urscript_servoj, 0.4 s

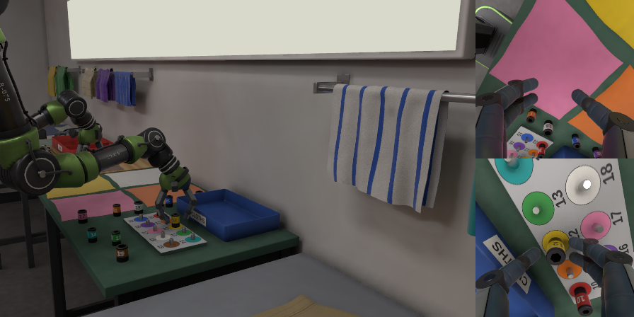R joints -19 8 91 -26 -68 -137, 555 -100 41, 0 0 -100, -94 34 0, 37, tips 0 -28 145, 12 26 147, -12 27 146. L joints 2 -14 129 -19 -80 -153, 416 268 134, 0 0 -100, 85 53 0, 45, tips 0 32 145, 12 -30 147, -12 -30 147. Torso joints 717. Base. Camera 41 -1241 487, 53 82 -21, 84 -54 0
servoj([-0.3393, 0.1331, 1.5867, -0.4551, -1.1815, -2.3930]) # right
rq_move(179) # right
set_thumb([0.000, -0.028, 0.145]) # right
set_index([0.012, 0.026, 0.147]) # right
set_middle([-0.012, 0.027, 0.146]) # right
servoj([0.0357, -0.2380, 2.2507, -0.3318, -1.3933, -2.6627]) # left
rq_move(164) # left
set_thumb([0.000, 0.032, 0.145]) # left
set_index([0.012, -0.030, 0.147]) # left
set_middle([-0.012, -0.030, 0.147]) # left
set_torso([0.717])
set_base([0.000, 0.000, 0.0000])

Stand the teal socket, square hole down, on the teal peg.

servoj([-0.3560, 0.1111, 1.7378, -0.4446, -1.3047, -2.4362]) # right
rq_move(173) # right
set_thumb([0.000, -0.030, 0.145]) # right
set_index([0.012, 0.028, 0.147]) # right
set_middle([-0.012, 0.028, 0.146]) # right
servoj([0.0357, -0.2386, 2.2516, -0.3318, -1.3932, -2.6627]) # left
rq_move(163) # left
set_index([0.012, -0.031, 0.147]) # left
set_middle([-0.012, -0.031, 0.147]) # left
set_base([0.000, 0.000, 0.0001])
